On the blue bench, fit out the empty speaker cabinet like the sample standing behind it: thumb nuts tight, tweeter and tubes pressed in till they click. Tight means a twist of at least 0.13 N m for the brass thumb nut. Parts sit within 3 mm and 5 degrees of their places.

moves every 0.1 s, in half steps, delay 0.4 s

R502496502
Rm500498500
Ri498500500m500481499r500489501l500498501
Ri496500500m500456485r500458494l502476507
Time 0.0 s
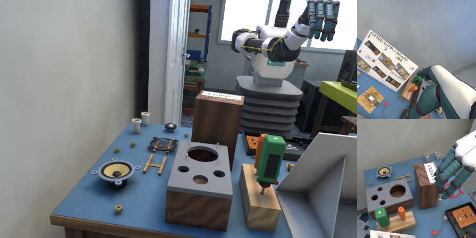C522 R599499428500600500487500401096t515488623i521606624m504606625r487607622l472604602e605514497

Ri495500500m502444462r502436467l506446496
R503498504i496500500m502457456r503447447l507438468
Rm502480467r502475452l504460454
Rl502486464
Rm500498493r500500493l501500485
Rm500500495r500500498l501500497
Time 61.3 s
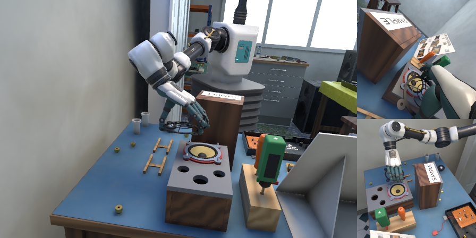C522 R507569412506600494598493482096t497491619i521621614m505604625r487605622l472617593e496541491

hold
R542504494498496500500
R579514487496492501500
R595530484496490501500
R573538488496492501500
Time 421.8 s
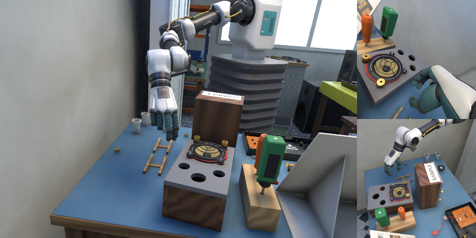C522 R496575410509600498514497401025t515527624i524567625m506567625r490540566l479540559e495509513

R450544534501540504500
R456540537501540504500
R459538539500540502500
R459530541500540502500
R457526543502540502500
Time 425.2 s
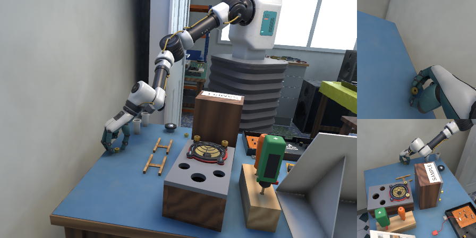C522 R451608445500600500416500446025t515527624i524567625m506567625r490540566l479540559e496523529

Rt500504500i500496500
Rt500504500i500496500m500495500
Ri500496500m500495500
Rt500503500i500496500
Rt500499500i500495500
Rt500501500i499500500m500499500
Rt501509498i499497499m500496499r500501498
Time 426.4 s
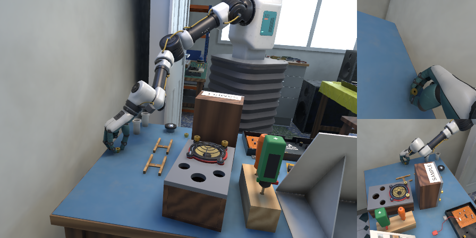C522 R451608445500600500416500446012t515532624i524560625m506559625r490540566l479540559e496523529

Rr500500497l500500498
Rt500514495i499491497m500493497r500500497l500500498
Rt500513495m500494497l500501498
Rr500501497l500501498
Rt499514495l500501498
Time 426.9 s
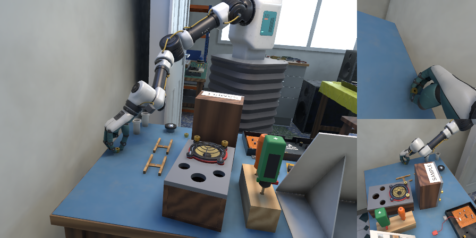C522 R451608445500600500416500446008t516535624i523560625m506557625r490540561l479540555e496523529

hold
R504492501
R502482502r499501499l500501499
R502470502
R500454502
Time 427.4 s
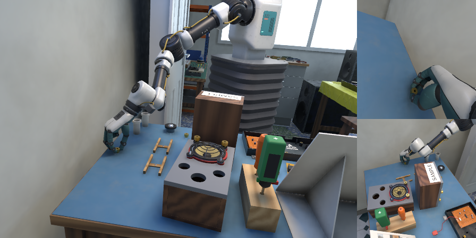C522 R451608445500600500416500446008t516535624i524559625m506557625r490541557l478541552e496523529

R502446502r500502499
R504458501
hold
hold
hold
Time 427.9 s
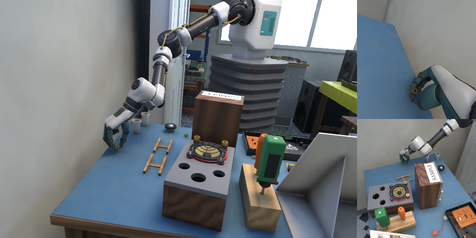C522 R451604446500600500416500446008t515535624i524559625m506557625r490542556l478542551e492518530

R519480482502492500500
R537466462502480498500
R557448438502468498500
R568444430502464498500
R575440424502460500500
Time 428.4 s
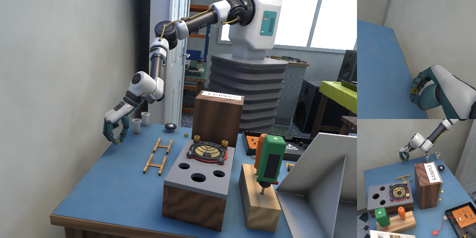C522 R451599445500600500416500446008t515535624i524559625m506557625r490543556l478542551e489510529

R579440425502460500500
R580442429500458500500
R580442431500458498500
R583446437500458498500
R586448438498460498500
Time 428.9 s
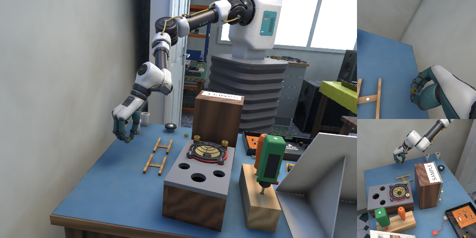C522 R465588430501600502434502425008t515535624i524559625m506557625r490543556l478542551e489506524

R587454444498460500500
R588456448496458501500
R590460452496458501500
R591464454496458501500
R593472455498460500500
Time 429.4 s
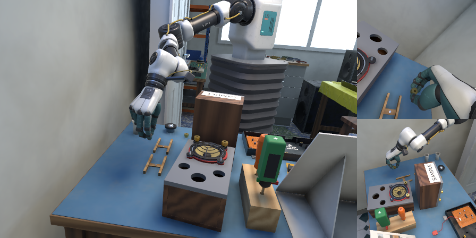C522 R484576414502600502462502407008t515535624i524559625m506557625r490543556l478542551e494511517

R596478457498458500500
R598486460498458500500
R601492462498458500500
R601500464500460502500
R599508464500460502500
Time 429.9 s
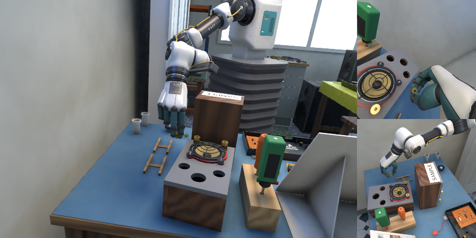C522 R506568402501600500495500400008t515535624i524559625m506557625r490543556l478542551e505520509

R579520475500468502500
R554530483500478500500t499513496m500494498
R524524495
hold
R499496504498500500500
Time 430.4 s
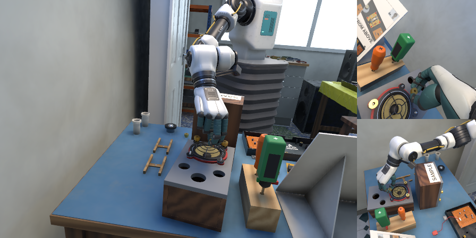C522 R529569392500600500529500404008t515535624i524559625m506557625r490543556l478542551e524526496

hold
hold
hold
R503496504
R501496504
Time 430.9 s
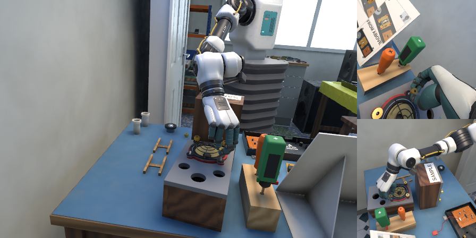C522 R534573391500600500535500406009t514534624i524559625m506558626r490543556l478542551e531527493

R499496504
hold
Rt502513496m500493497
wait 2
R503506506
R503514506
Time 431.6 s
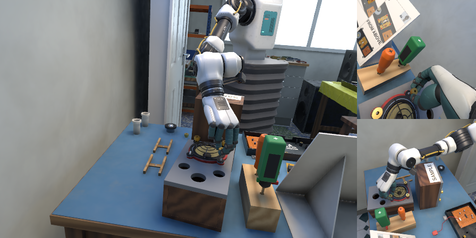C522 R534573391500600500535500406009t514534624i524558625m506558626r490543556l478542551e531527493

R503518506
R503512504
hold
hold
Rt501516495i498491497m500493497
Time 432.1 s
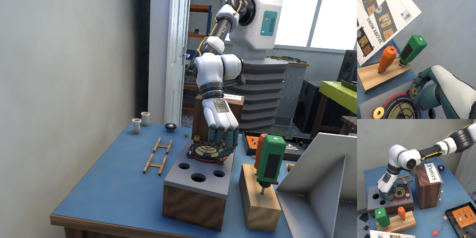C522 R534575391500600500535500406009t515534624i524559625m506557625r490543556l478542551e532528493

hold
Rt501518494i497490496m500491496
R501496506500516500500t502520493i497489496
R501496506500546500500
R503496506500574500500
R503496506500590500500m499490495
R503496504500598500500
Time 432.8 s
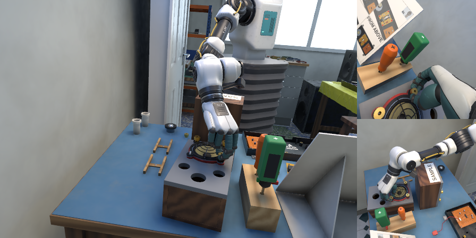C522 R534577391500600500535500406008t515534624i524558625m507557625r490543556l478542551e532528493

R503496504500604502500
R503496504500608502500
R503496504500606502500
R503496504500600500500
R503494504500574502500
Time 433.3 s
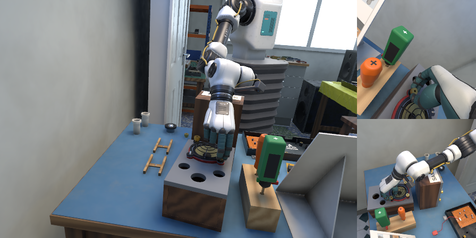C522 R534577391501600500480500402008t515535624i524559625m507558625r490543556l478542551e538534496

R503494504500538502500
R503494504500512502500
hold
Rt500513496i499491497m499493497
Rt500509497i499494498m500495498
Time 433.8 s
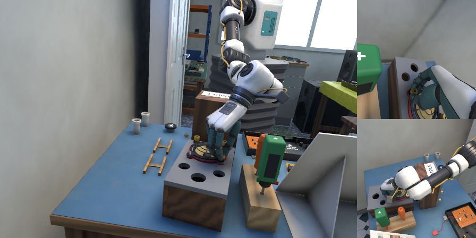C522 R534577391500600500416500446008t515535624i524559625m506557625r490543556l478542551e557528486

Rt500503499i500498499m500499499
R501496504500498500500t500499500i499502500m501501500
Rt500497500i499503500m500503500
R501496504500490498500t500496500i499504500m500504500
R501496504500462500500
R499496504500434500500i500502500
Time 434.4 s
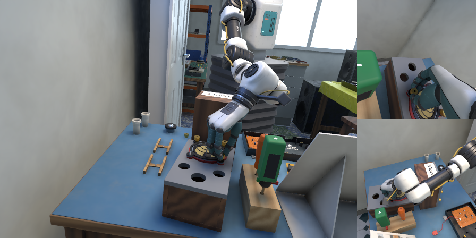C522 R534577391499600500413500451010t515534624i524559625m506558625r490543556l478542551e559526485

R497498507500410500500m500501500
R497496507500396498500
R499496504500390500500m500501500r500498502l500499502
R500494502498394500500r500499504l500499503
R500496502500402498500
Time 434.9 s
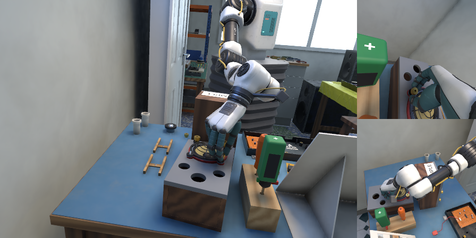C522 R534577391500600501431500428018t515530624i523564626m506563626r490543556l478542551e554531489

R501496504500408498500r500497504l501498503
R498496502500416498500r500499505l501498503
R498496502500422498500r500499505l501499503
R498496502500448498500l500500503
R501496504500474500500
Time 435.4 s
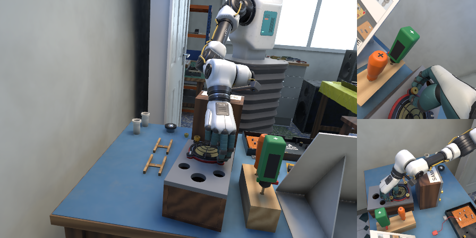C522 R534577392499600501509501400019t515530624i523564626m506564626r490542559l478541554e535533496

R503498506500494500500
hold
Rt500498501
Rt500502499i500498499m500498499r500500501l501499502
R501498504500504500500t502516495i499491497m499491496r500500499l501500500
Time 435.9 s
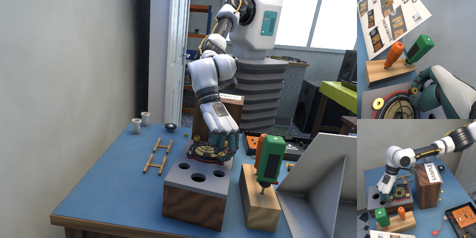C522 R534577391500600500551500414018t515531624i523564626m506564626r490540565l478540558e533524490

R501498504500518500500t504532486i498482494m499483492r500500497l501500498
R501496504500544500500t506541476i497477491m499478489
R503494504498566500500i497479491m499481490r500500497l501500497
R503494504498580500500t505537478m500482491r500500497
R502494502498588500500t504533482i494485493m501484492l500501498
R504494501500594500500t503527487i493488495m500487494r500500497l500500498
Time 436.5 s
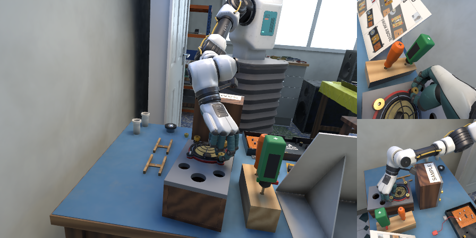C522 R534578391500600501548500412009t515536623i523560624m506559624r490540564l479539558e533525491

R504494497500602502500t504519492i494491497m502496498l500500498
R506494497500610502500t500511496i496491497m501499500r500501497l500501498
R503494495500610502500t498505499i497493498m501504502l500501498
R501494496498602502500t497502499i498494498m501506502
R502494498498582502500t497500500i498496499m501507503r500501499l500501499
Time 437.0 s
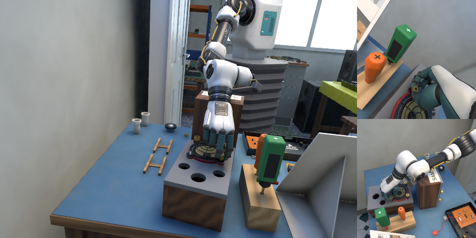C522 R534578392501600500486500401002t516540622i526561625m505553622r490540560l479540554e537535497

R502494500500548502500t497500500i499497500m501507503r499502500
Rt498504499i498495499m501505502
R500494502500504500500t501510497i499494498m500499499
Rt502509497i499496498m500497498
Rt502510497i499495498m500495498r500500499
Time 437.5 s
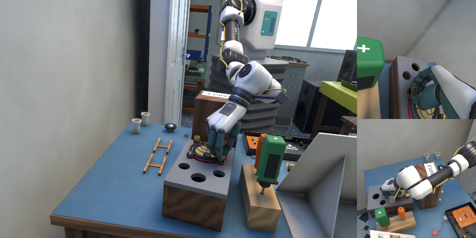C522 R534578392500600500418500443006t515537623i525562625m505554623r490541557l478541552e557529488

Rt502509498i499495499m500496499
R502494502500498500500t501503499i500498500m500499500
R500494502500494500500t500499500i500501500m500501500r500500501
R500496502500470500500t500497500i500503500m500503500
R500496502500440500500m500503500
R501496504500416500500
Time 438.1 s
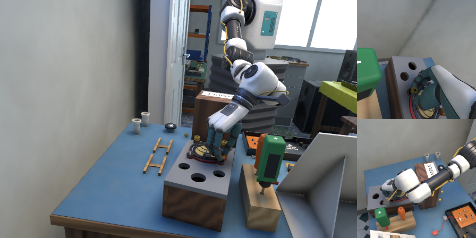C522 R534578392500600500413500451008t513536623i524561625m505557624r490543557l478542551e559527486

R499496504500398500500
R499496504500390500500
R499494504500392500500i500499500
R501494504500398500500
R500494502500406498500
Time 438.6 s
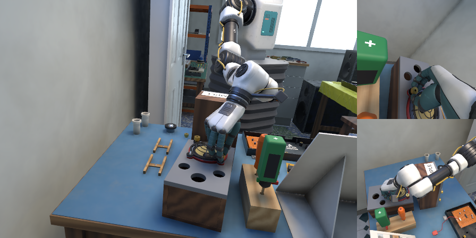C522 R534578391500600500433500426014t513533623i525564626m505560624r490543557l478542551e551533491

R500494502500414498500
R500496502500420498500m500500499
R501496504500438500500
R503494504500466500500
hold
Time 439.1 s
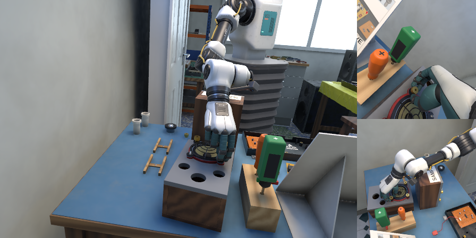C522 R534578392499600500512500401014t513533623i525564626m505561624r490543557l478542551e534532496

Rm500499500
R501496506
hold
hold
hold
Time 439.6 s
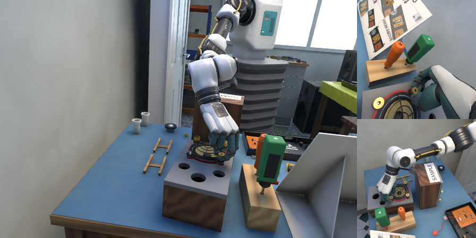C522 R534577391500600500551500414014t513533623i525563626m505561623r490543557l478542551e533524490

R501496506
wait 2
Rt502499501i499498500m501502502r500499502l500499502
R501496506500502500500t502502500i499497499m501501501r500498508l501497508
R501496504500508500500t504516495i498490497m501494498r500498506l501498506
R501498504500534500500t505530487i497483494m500486493r500500502l501500502
R503496504500560500500t505531485i497482493m499484492r500500497l501501498
R503496506498578500500t503528486i497484494m499487494
R503494504498586500500t504527487m499486494r500500497l500500498
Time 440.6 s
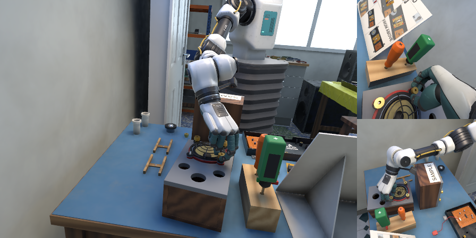C522 R534577392500600500551500414014t514534624i524562626m506563625r490541560l478540554e533524490

R503496504498592500500t504524489i497485494m500488495r500501497l500500498
R502496502500600500500t505521491i497486495m500489495l500500498
R500496502500610500500t504518493i498489496m500491496r500501497l500501498
R500496502500612502500t504515494i498490497m500493497l500501498
R500496502500606502500t503513495i498492497m500494498r500501498
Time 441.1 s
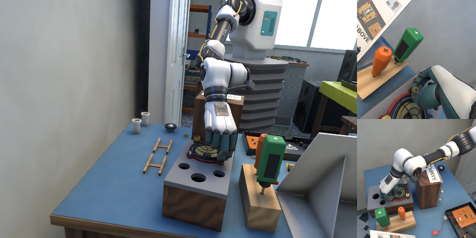C522 R534578392500600500506500400007t513538622i524560625m506560624r490541561l479540555e534533496

R500494502500592502500t503511496m500495498r500501498l500501499
R501494504500558502500t503510497i498493498l500501499
Rt503511496
Rt503514495i498492497m500494498
hold
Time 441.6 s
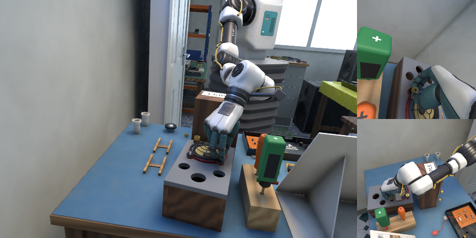C522 R535578391501600500429500430008t514537623i524560625m506560624r490542557l478541552e552532490

Rt502513495
Rt501506498i499496499m500498499
R499496504500498500500t500499500i500500501m500501500
R499496504500476500500t500497500i500502500m500502500
R499496504500444500500i500502500m500502500
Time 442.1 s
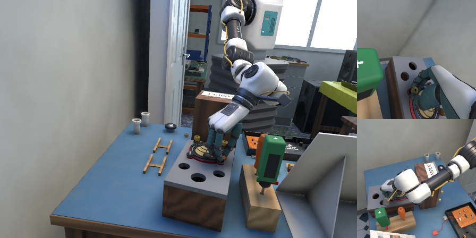C522 R535578391500600500413500450009t515537623i524560625m506560624r490543556l478542551e559527486

R497496505500416498500
R499496504500398498500
R499494504498390498500m500499500
R503494504498390500500
R502494502498396498500
R502494502500404498500
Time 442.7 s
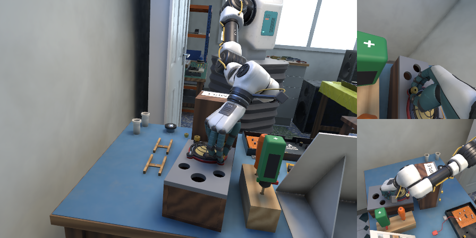C522 R534578392500600501432500427014t515534623i524563626m506563625r490543556l478542551e551533491

R502494502500412498500
R502494502500418498500i499498499
R501494504500434498500m500500499
R501494504498462498500
Ri501500500
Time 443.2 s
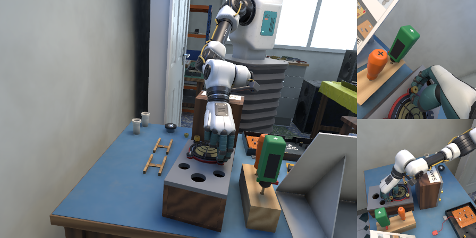C522 R533578392499600501510501401014t515534623i524564626m506562625r490543556l478542551e534532496

Ri501500500
Rm500499500
Rt500500501i500497500m500502501r500497510l501497509
R501494504500502500500t501507498i499495499m500497499r500498509l501497508
R503494504500508502500t503523491i497488495m499489495r500499506l501499505
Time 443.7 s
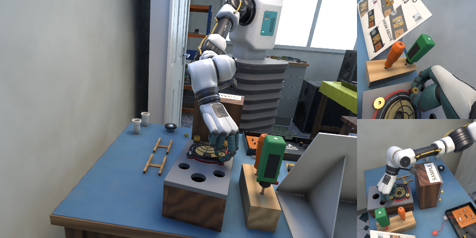C522 R534578391500600500551500414014t515534623i524563625m506562624r490543556l478542551e533524490

R503496504500532502500t505533484i497483493m499483492r500501498l500501498
R503494504500558500500t503524489i498487495m499488495l501501497
R501494504498576500500t504527487i498486495m500488495
R503494504498584500500t504529485i496484494m500487494r500500497l501501498
R502494502500592500500t503522490i497487495m500490496l500500498
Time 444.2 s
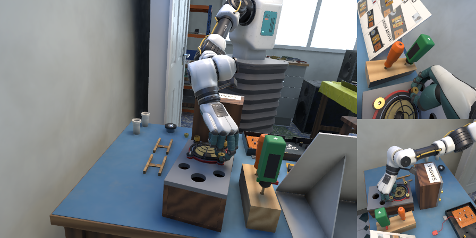C522 R534578392500600500549500413009t515537623i524560625m506562624r490540564l479539558e533525491

R502494502500600500500t502517493i497489496m499491497l500500498
R502494502500610500500i498490496m499492497r500501497l500500498
R502494502498610502500t502514494i498491497m500493497l500501498
R500494502500604502500t502512496i498493498m500495498
R500494502500592502500t502510497i498494498m500496498r499501499l500501499
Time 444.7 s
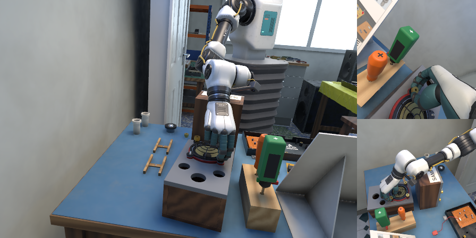C522 R534578392500600500493500400007t515538622i524560625m507561624r490541559l479541554e536534497

R500494502500562502500t502510497r499501499l500501499
hold
hold
Rt502512496
Rt502515494i498492497m500494498
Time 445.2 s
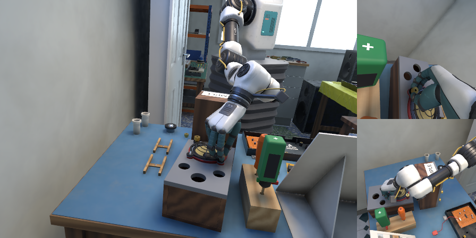C522 R535578391500600500420501440009t515537623i524560625m506560624r490542557l478541552e556530488

Rt501509497i499496499m500497499
R499494504500498500500t500501500i500499500m500499500
R499494504500482500500t500498500i500502500m500502500
R497496505500452500500t500498500
R497496507500426500500
R497496507500406498500m500501500
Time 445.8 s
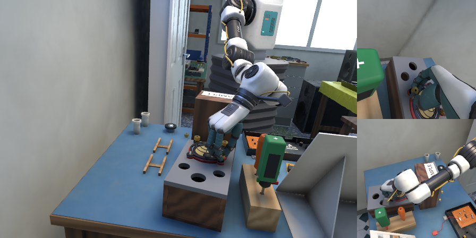C522 R535578391500600500413500450009t515537623i524560625m506560624r490543556l478542551e559526485

R499496504500392498500m500499500
R501496504498388498500
R503494504498394498500
R503494504500402498500
R502494502500410498500i500498499
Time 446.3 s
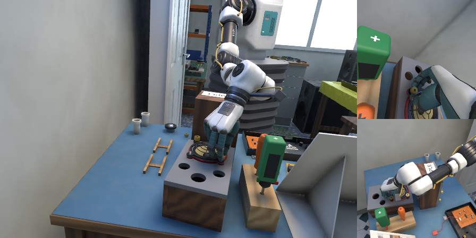C522 R534578392500600501440500420014t515534623i524563625m506562624r490543556l478542551e549534493

R502494502500416498500i500497499
R502494502498428498500
R503494504498456500500
R501494504498482500500
R501496506500496500500
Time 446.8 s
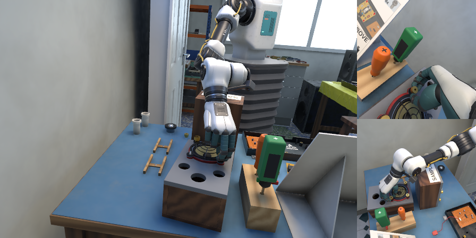C522 R533578392499600501520501402013t515534623i524564625m506561624r490543556l478542551e533531495

Ri500500501
Rt500499501i500503501m500502501r500498505l501498504
R501496504500502500500t501508498i499497499m500497499r500498509l501497508
R501494504500504500500t503524490i498488495m500489495r500499506l501498505
R503496504500524500500t505536481i497480492m499481491r500501500l501500500
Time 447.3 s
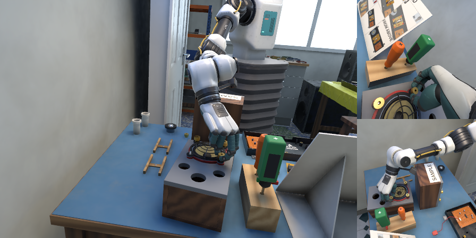C522 R534577391500600500551500414013t515534623i524562624m506561624r490543556l478542551e533524490

R503494504500552500500t504531485i497483494m499485493r500500497
R505494503498572500500t504531484m499485493r500500497
R503494504498582500500i497484494r500501497l500500498
R502494502498588500500t503528486i498485494m501488495r500501497l500500498
R502494502500596500500t503524488i498486494m501490495l500500498
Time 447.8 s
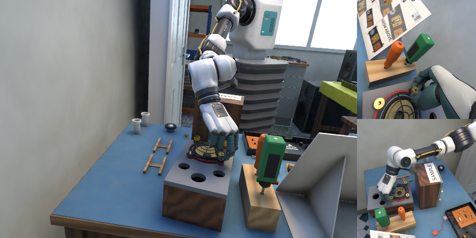C522 R533578391500600501547500412007t516538622i524561624m506559624r490541562l479540557e533525491

R502494502500608500500t502520491i498489496m501492496r500501498l500501498
R504494501500612500500t501516494i498492497m500494497r500501498
R502494500500608502500t501513495i498493498m500495498
R502494500500598502500t501511496i498494498m500496498l500501499
R500494502500572502500t501511496i498495498
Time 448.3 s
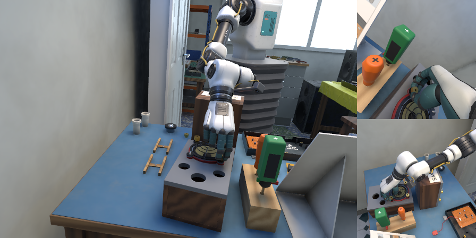C522 R534578392500600500482500402007t516538623i524560625m506559624r490542558l479540553e538535496

R501494504500538502500
Rt502515495i498494498m500494498
Rt503515495
Rt503518493i499492497m500493497
Rt502513495i499494498m500495498
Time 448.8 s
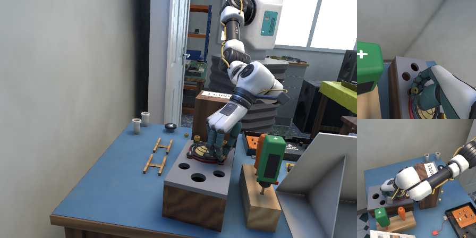C522 R535578391500600500416500446009t514536623i524560625m506560624r490543556l478542551e558528487

R498494502500498500500t500504499i500498499m500499499
R498494502500490500500t499498500i499501500m500502500
R499494504500462500500t499498500i500502500m500502500
R499496504500434500500m500502500
R499496506500410500500i500501500
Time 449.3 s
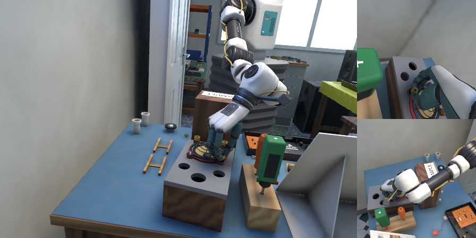C522 R535578391500600500413500450008t515537623i524561625m506559624r490543556l478542551e559527486

R499496504500396498500i500499500
R499496504500388498500
R501496504500392498500
R503496504500400500500i500498500
R503496504500408500500i499497499
